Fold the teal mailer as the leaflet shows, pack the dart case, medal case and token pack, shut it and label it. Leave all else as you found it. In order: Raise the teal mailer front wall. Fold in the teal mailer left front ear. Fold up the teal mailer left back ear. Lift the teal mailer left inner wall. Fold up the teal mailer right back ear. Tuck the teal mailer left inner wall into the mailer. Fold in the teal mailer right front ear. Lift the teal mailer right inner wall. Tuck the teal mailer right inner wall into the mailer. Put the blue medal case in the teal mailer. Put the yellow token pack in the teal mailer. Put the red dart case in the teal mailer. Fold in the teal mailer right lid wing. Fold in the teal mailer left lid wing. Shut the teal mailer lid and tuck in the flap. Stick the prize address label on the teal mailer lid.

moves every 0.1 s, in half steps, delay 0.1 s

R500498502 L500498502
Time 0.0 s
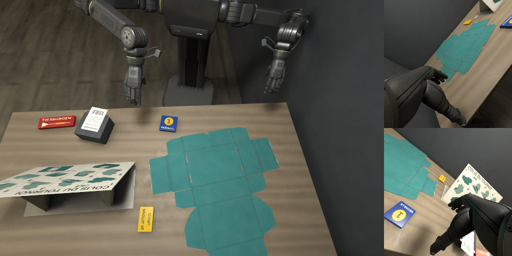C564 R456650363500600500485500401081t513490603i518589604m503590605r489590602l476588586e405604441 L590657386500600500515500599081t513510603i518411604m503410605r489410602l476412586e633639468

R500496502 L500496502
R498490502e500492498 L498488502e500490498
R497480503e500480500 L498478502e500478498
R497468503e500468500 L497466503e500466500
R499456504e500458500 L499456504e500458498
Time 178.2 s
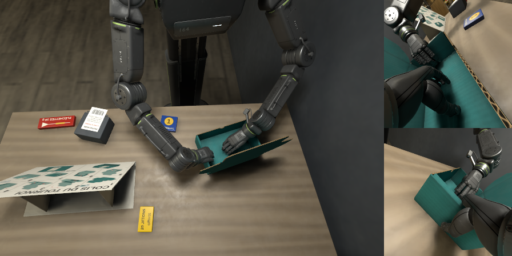C564 R521696312507600504588492546013t512531603i517557605m503556605r489554602l477553592e452633348 L554698329499600500587501549056t512493605i518429606m503420605r489420603l477419589e611627397

R502502500510502502500t503511496i500490497m500495498r501499500
R502504500509504504500t503508498i500492498m500496499
R502504500509502504500t502505499i500494499m500498499
R502506500511502505500t501502500i500498500m500499500r499500500e511490486
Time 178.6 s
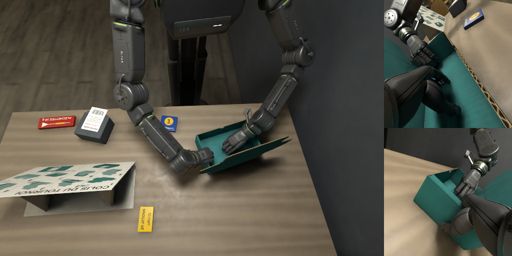C564 R521696312505599510589491544014t512529603i517557605m503556605r490554602l477553592e454632347 L554698329499600500587501549056t512493605i518429606m503420605r489420603l477419589e611627397

R500508500511502505500t500501500i500501500m500501500r500501500l500501500
R500512500509502504500t500500499i500502500m500502500r500502500l500502500
R498516500507502504500t500502499i500500499m501500500r501500500l500501500
R498524500t500501499i499500500m501500500r500501500l500501500
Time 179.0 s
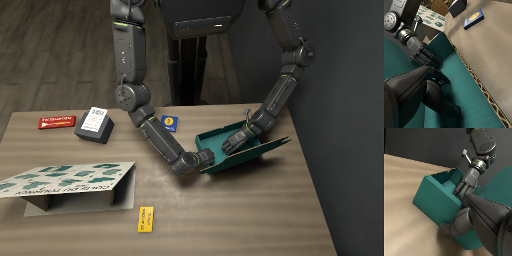C564 R522696312503599515590490543019t512527604i517559606m503558605r490556602l477554592e456631345 L554698329500600499587501549056t512493605i517429606m503420605r489420603l477419589e612627397

R498530500i500501500m500501500l500501500
R498530502i500501500
R496530501t500497501i501497500m499500500r499498500l500497500
R496528501i500494500r500495500l500495500
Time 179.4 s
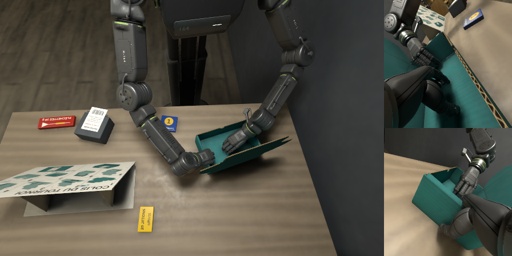C564 R522697312504599513590490543021t513525604i517559605m503559605r490556602l477554592e456631345 L554698329500600499587501549056t511492605i516428606m503420605r489420603l477419589e611627396

Rl500495500
Rt500503499i500499499r500498500l501502500
Rt501508498i500499499m500498499
Rt501513497i500496499m500496499r500499500l501503500
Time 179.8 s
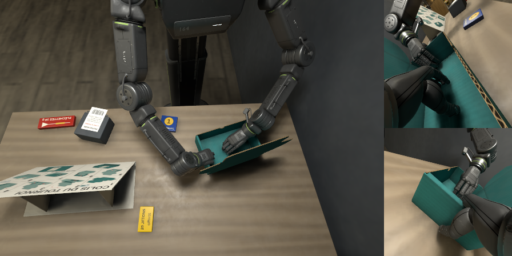C564 R522697312504599513590491543019t513525604i517555605m503557605r490553602l477553592e457631345 L554698329500600499587501549056t511492605i517428606m503420605r489420603l477419589e611627396

Ri500495499
hold
Rt501511497m500498500l500499500
Rr500498499
hold
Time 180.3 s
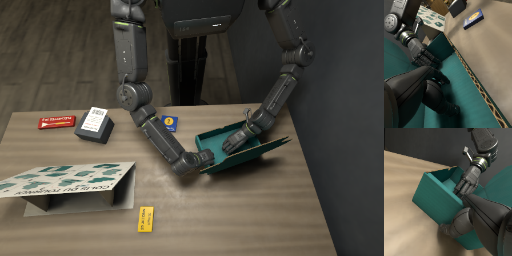C564 R522697312504599513590491543015t513526604i518554605m503554605r489552602l476552592e457631345 L554698329500600499587501549056t511492605i517428606m503420605r489420603l477419589e611627396

hold
R494516501t502519493i500492497m500497498
R494510501t503529487i499486495m501494498r500497499
R496504501t504530486i499486495
R496498501t504530486i499485495m501493498l501499500
Rr501497499
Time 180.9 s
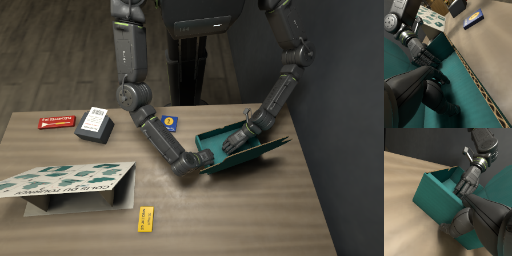C564 R522697312503599513590492543011t513528604i517552604m504552604r489551601l476552592e456631345 L554698329500600499587501549056t511492605i517428606m503420605r489420603l477419589e612627397

Rt504531485i500486495m500494498l501498500
Rt505531484l500497500
Rt505532484r500499500
hold
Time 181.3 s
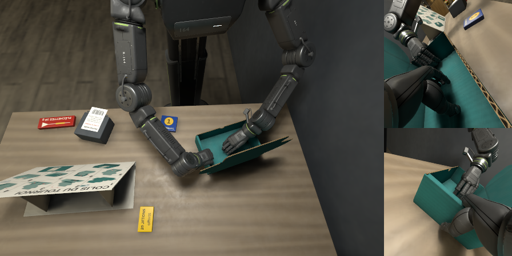C564 R521697312502599514590493544006t512529604i517548604m504548603r490548601l476550592e456631345 L554698329500600500587501549056t512492605i518428606m503420605r489420603l477419589e612627397

hold
Rr500499500
Rt506531483
hold
Rr500499500
hold
Rt505528486i500491496m500498499 L503524507
R500508502t505524489i500493498m499500500 L503508507t501509499i500491499r500499500
R500514502t504520492i501495499m499501501r500501500 L503488507i500492499r500500499
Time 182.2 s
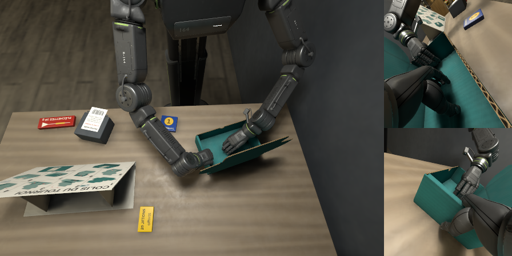C564 R521697312501599514590493544006t512529604i517548604m504548603r490547601l476549592e456631345 L555698329500600500587500549060t512496605i517427606m503420605r489419603l477419589e612627397

R500520502t504518493i501497499 L501458504t500510499i500490499m500496500r500496500l500497498
R497526503t503516494m500501501 L500424502t500506500i501493499r500496500
Rt501513495m501499499r500501501 L498396500
Rt500509497i499496499 L502382500i500498500
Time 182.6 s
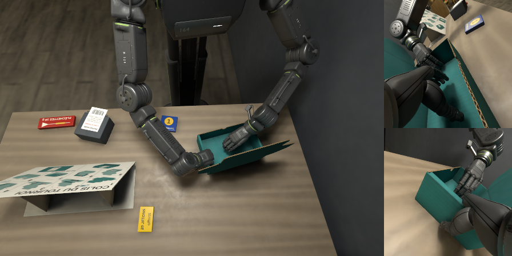C564 R522697312504599513590491543006t514530604i518550605m503549604r490548601l476549592e456631345 L555685330500600500587500549077t512506604i518416605m503416605r489415602l477419589e616623398

Rt500503499i500499500m500499500r499500500 L513388507502494500500
Rt500500499i500501500m499501500r500500499l500501500 L526404520502486502500e547450527
Rt500500499i500502500m499502500r500501499l500502500 L543432535501474506500
Rt500499499i500503500m500503500r501502500l500503500 L559454546500464508500
